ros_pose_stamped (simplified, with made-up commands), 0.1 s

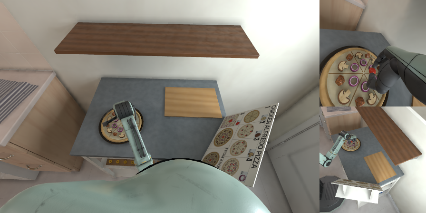R 396 427 48, 0 -1 -100, 61 80 0, 9, tips 22 36 128, 24 74 131, 8 53 80, -13 50 72. Base. Head 26 54. Camera 96 32 772, 53 26 -81, 44 -90 0
pose: {position: {x: 0.3959, y: 0.4274, z: 0.0476}, orientation: {x: 0.320, y: 0.948, z: -0.003, w: 0.003}}
gripper: {position: 0.0088}
thumb: {thumb_x: 0.0223, thumb_y: 0.0358, thumb_z: 0.1284}
index: {index_x: 0.0240, index_y: 0.0742, index_z: 0.1306}
middle: {middle_x: 0.0079, middle_y: 0.0534, middle_z: 0.0800}
ring: {ring_x: -0.0131, ring_y: 0.0502, ring_z: 0.0719}
base: {forward: 0.0000, left: 0.0000, turn_left: 0.000}
head: {pan: 0.455, tilt: 0.937}

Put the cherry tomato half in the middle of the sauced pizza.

pose: {position: {x: 0.3845, y: 0.4327, z: 0.0288}, orientation: {x: 0.311, y: 0.950, z: 0.000, w: -0.001}}
gripper: {position: 0.0054}
thumb: {thumb_x: 0.0220, thumb_y: 0.0366, thumb_z: 0.1276}
index: {index_x: 0.0246, index_y: 0.0703, index_z: 0.1288}
middle: {middle_x: 0.0079, middle_y: 0.0529, middle_z: 0.0805}
ring: {ring_x: -0.0131, ring_y: 0.0494, ring_z: 0.0723}
base: {forward: 0.0001, left: -0.0001, turn_left: 0.000}
